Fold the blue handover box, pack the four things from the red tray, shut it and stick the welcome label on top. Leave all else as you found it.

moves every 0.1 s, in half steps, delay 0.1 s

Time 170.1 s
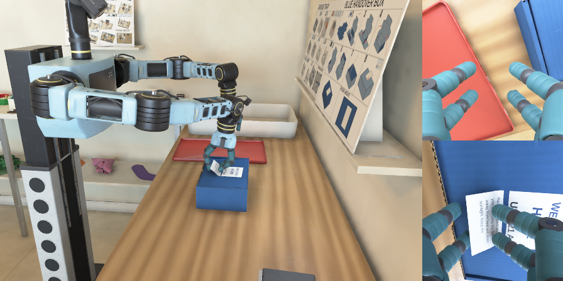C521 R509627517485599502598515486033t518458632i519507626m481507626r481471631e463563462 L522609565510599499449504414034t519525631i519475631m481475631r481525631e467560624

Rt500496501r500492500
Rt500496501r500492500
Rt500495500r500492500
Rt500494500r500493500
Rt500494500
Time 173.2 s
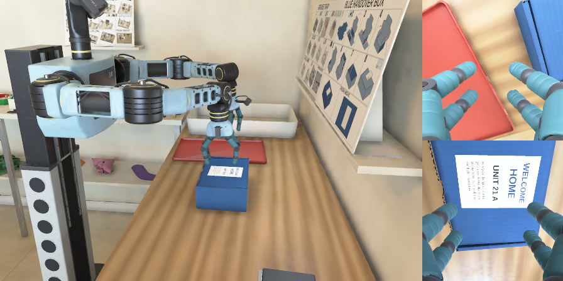C521 R509614506508600499599492485074t518454631i519545631m481545631r481455631e459553445 L522609565510600499449504414034t519525631i519475631m481475631r481525631e467559624

R430470365497500488500e409484373
R429472363497500488500
R432474371497500488500
R450482409
hold
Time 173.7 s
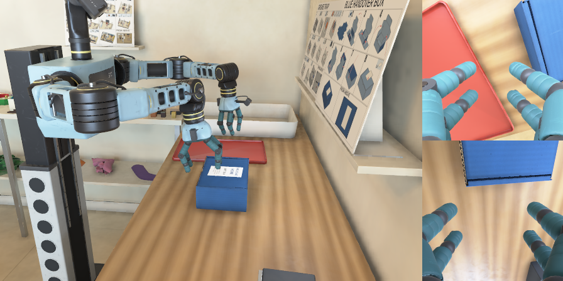C521 R495607478519598497597480486074t518454631i519545631m481545631r481455631e439549417 L522609565510600499449504414034t519525631i519475631m481475631r481525631e467560624

hold
R499500498498502501500
hold
hold
hold
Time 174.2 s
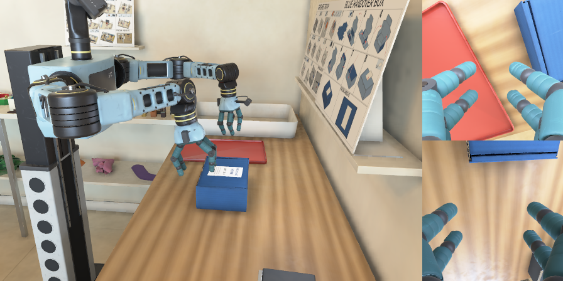C521 R492606472521598496597479486074t518454631i519545631m481545631r481455631e433550413 L522609565510600499449504414034t519525631i519475631m481475631r481525631e467560624

hold
hold
hold
hold
hold
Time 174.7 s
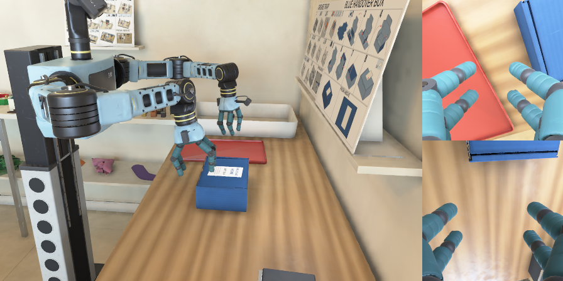C521 R492606472521598496597479485074t518454631i519545631m481545631r481455631e433550413 L522609565510600499449504414034t519525631i519475631m481475631r481525631e467560624

hold
hold
hold
hold
hold
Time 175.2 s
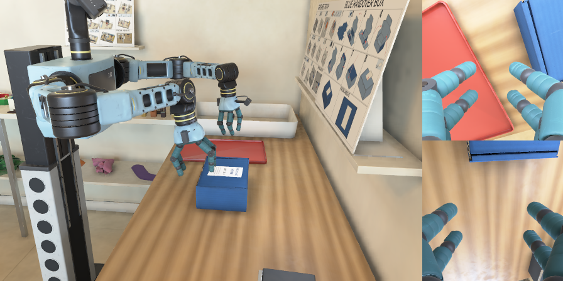C521 R492606472521598496597479485074t518454631i519545631m481545631r481455631e433550413 L522609565510599499449504414034t519525631i519475631m481475631r481525631e467560624

done
